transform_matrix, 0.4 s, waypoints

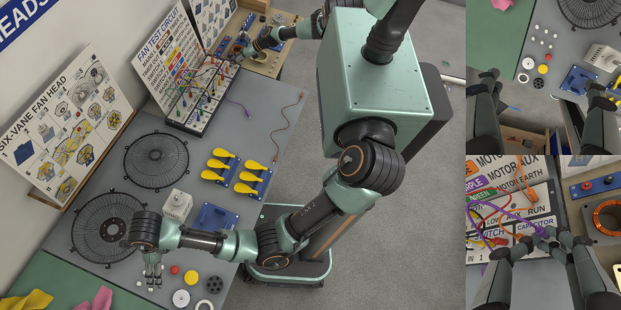R 361 -662 873, 67 -8 -74, -39 -89 -25, 0, tips 0 -12 145, 12 9 147, -12 -4 141. L 530 339 1080, 0 0 -100, 0 -100 0, 126, tips 0 75 145, 12 -74 147, -12 -74 147. Base. Camera 356 581 2070, -1 -51 -86, -100 -5 5
right matrix: 0.638 -0.388 0.666 0.361 -0.452 -0.888 -0.084 -0.662 0.624 -0.248 -0.742 0.873; gripper: 0.000; thumb: 0.000 -0.012 0.145; index: 0.012 0.009 0.147; middle: -0.012 -0.004 0.141
left matrix: 1.000 0.000 -0.002 0.530 0.000 -1.000 0.000 0.339 -0.002 0.000 -1.000 1.080; gripper: 0.126; thumb: 0.000 0.075 0.145; index: 0.012 -0.074 0.147; middle: -0.012 -0.074 0.147
base: 0.000 0.000 0.000

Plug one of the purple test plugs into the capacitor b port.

right matrix: 0.638 -0.389 0.665 0.361 -0.453 -0.887 -0.084 -0.662 0.623 -0.248 -0.742 0.860; thumb: 0.000 0.004 0.138; index: 0.012 -0.014 0.135; middle: -0.012 -0.008 0.139
left matrix: 1.000 0.000 -0.003 0.529 0.000 -1.000 0.000 0.340 -0.003 0.000 -1.000 1.080
